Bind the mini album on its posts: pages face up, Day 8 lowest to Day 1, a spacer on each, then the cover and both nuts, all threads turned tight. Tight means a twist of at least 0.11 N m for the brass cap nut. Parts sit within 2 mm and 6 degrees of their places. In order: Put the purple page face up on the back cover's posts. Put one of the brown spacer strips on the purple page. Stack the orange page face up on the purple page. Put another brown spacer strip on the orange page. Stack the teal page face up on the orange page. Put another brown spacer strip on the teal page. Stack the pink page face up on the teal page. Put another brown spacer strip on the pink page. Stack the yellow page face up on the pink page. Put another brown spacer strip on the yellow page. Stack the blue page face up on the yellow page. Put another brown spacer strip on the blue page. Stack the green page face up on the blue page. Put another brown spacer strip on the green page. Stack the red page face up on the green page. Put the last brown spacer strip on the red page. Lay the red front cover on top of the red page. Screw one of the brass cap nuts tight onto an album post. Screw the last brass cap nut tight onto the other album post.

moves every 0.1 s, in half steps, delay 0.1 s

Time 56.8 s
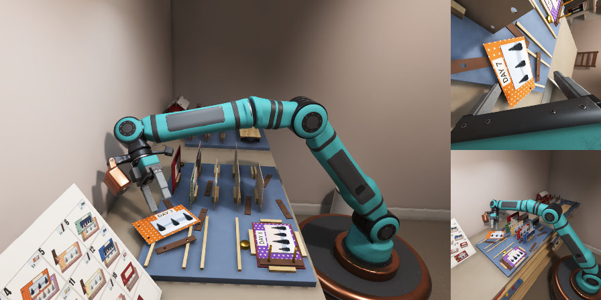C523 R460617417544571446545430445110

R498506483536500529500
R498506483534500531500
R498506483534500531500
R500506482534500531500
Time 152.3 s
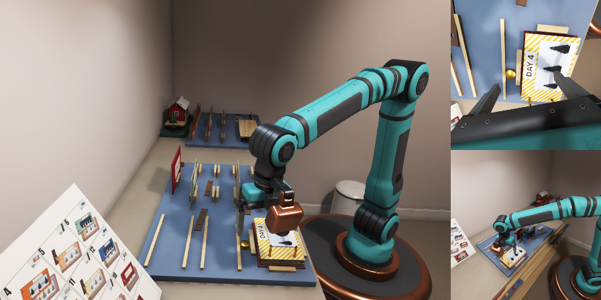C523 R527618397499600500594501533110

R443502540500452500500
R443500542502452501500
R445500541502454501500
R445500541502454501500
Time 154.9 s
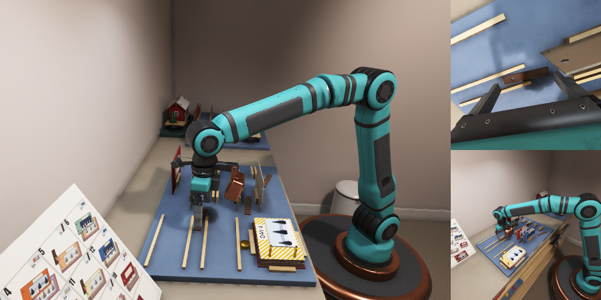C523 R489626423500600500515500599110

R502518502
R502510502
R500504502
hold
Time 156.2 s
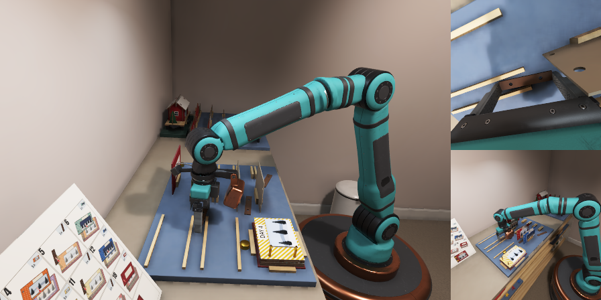C523 R489631423500600500515500599104

R510460497500506500500
R517446489500514500500
R533450477500526500500
R545462465498536500500
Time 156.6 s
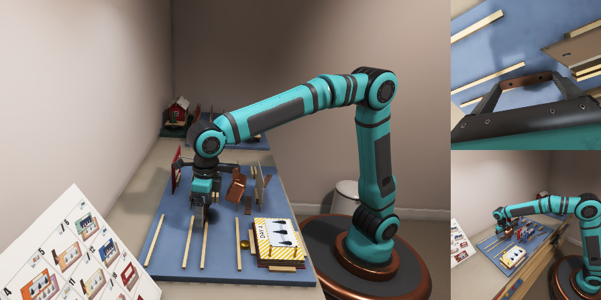C523 R491624421500600500520500598104

R556476457498542500500
R559482454498546501500
R560484455500548500500
R561486455500548500500
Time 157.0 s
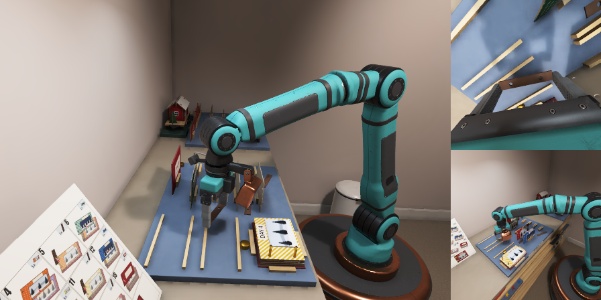C523 R500620414500600500544500590104

R559486454500548500500
R560486452500546500500
R561484454499546498500
R561486454499546498500
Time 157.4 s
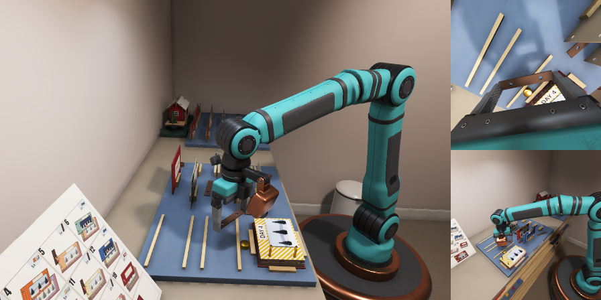C523 R510618405500600501568500573104

R559484454497548500500
R559484453499548502500
R559484454499548502500
R559486454500546500500
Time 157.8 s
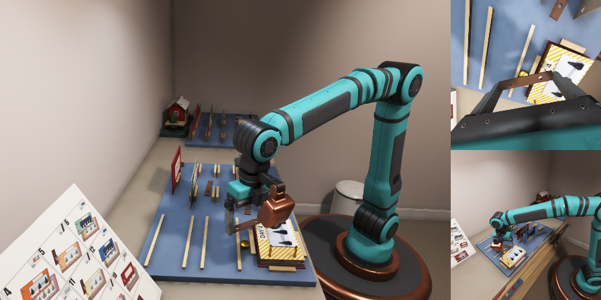C523 R521616397500600500587500550104

R560486455498546499500
R561484455498548499500
R560484456498548499500
R558486456498546499500
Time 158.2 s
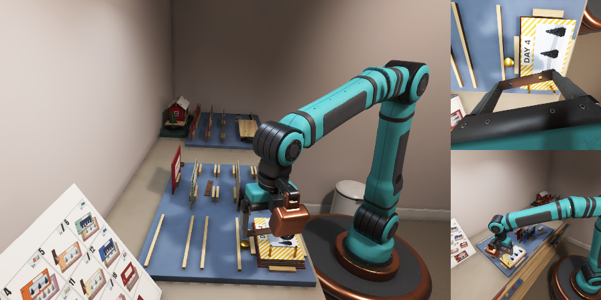C523 R531614388500600500597500522104

R548492464500538500500
R538498472500528500500
R521502485
R510502494
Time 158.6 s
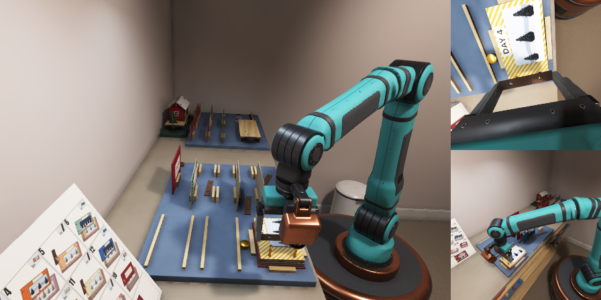C523 R539613382500600500600500500104

R504500500498502500500
hold
hold
R500496502500500500500
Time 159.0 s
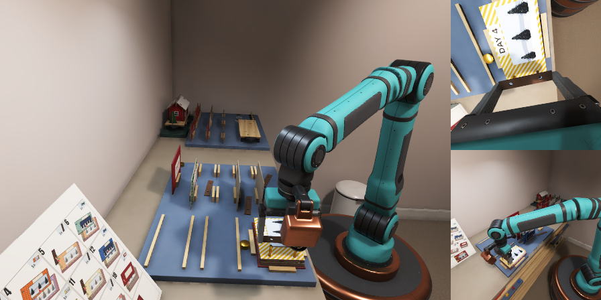C523 R540614381500600500600500499104

hold
hold
R502500500
R502502496
R502504494500498500500
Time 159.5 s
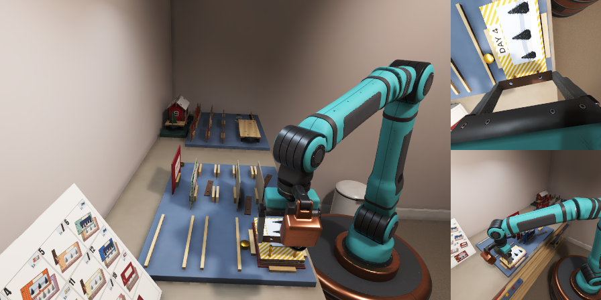C523 R539614381500600500600500499104

R502506494
R502510498
R502512500
R502518502
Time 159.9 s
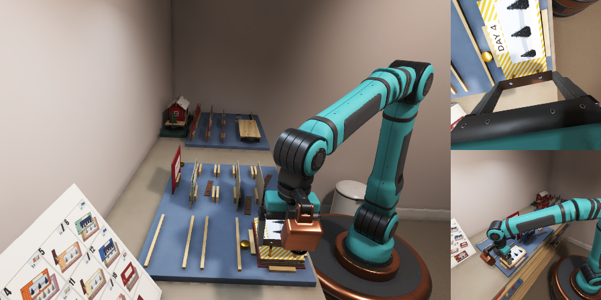C523 R539615380500600500600500500104

R502524502
R502532502
R500536502
R500530502
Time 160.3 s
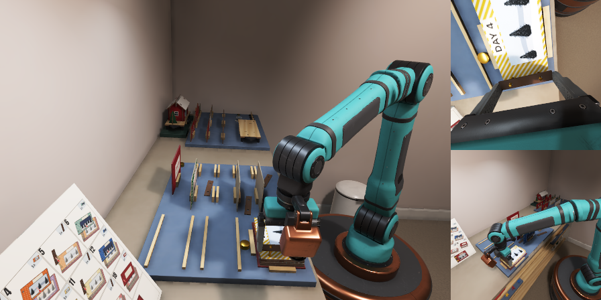C523 R539620380500600500600500500104

R502520502
R502508502
hold
hold
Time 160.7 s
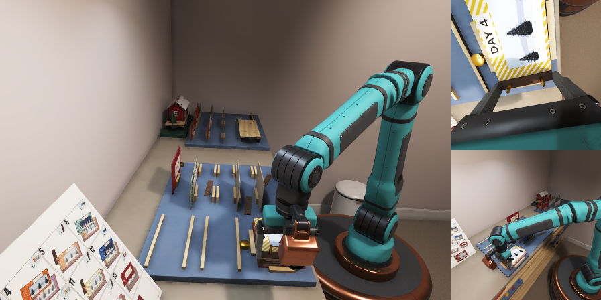C523 R539625380500600500600500500104

R502498502500500500510
hold
hold
hold
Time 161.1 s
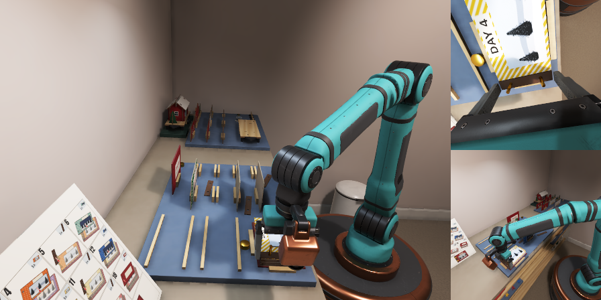C523 R539625380500600500600500500110

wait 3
R502486502
R502472502
R500440504
R500414512500500500460
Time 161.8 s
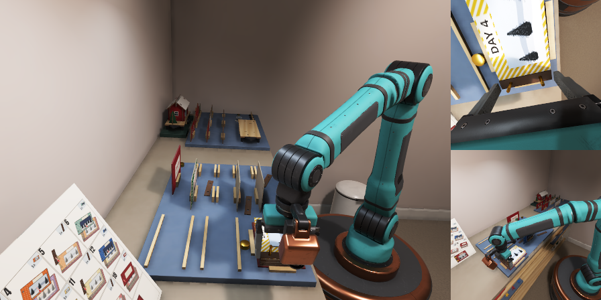C523 R540623380500600500600500500110

R498404540500500500460
R498412570500500500460
R496426602500502500460
R494440618500502500464
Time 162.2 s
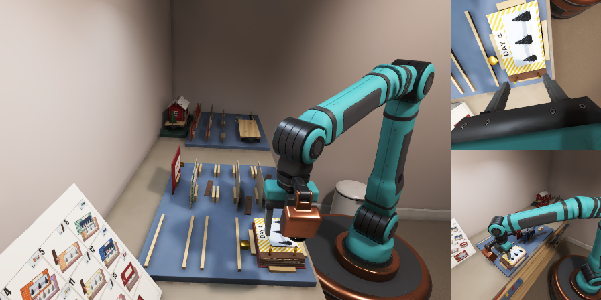C523 R539608386500600500600500500060

R493448630
R491454632
R492464636
R492476636
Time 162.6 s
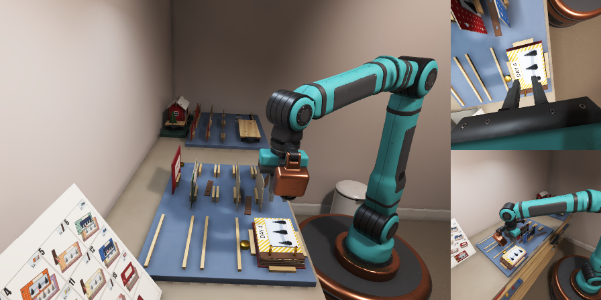C523 R538599407500600499600500499024

R492490640
R492496640
R492498640
R494500634
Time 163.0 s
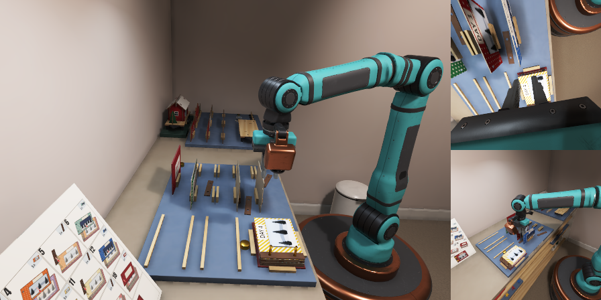C523 R536596431500600499600500499024

R495506612
R497514584
R499516548
R498514522
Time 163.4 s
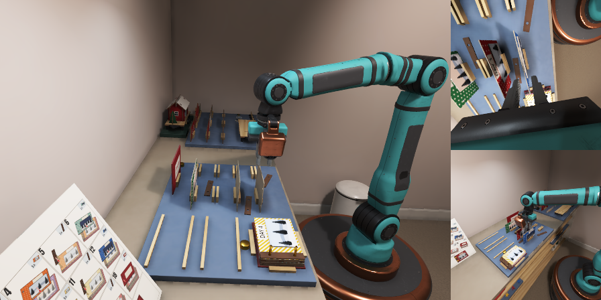C523 R535597451500600499600500499024

hold
hold
hold
R502498502
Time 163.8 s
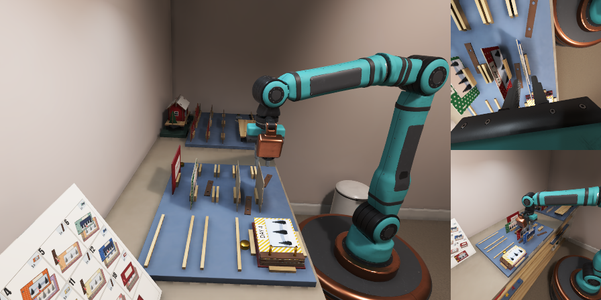C523 R534599453500600500600500499024

hold
R502500502
R502506502
R502516502
R502532504
R502542504
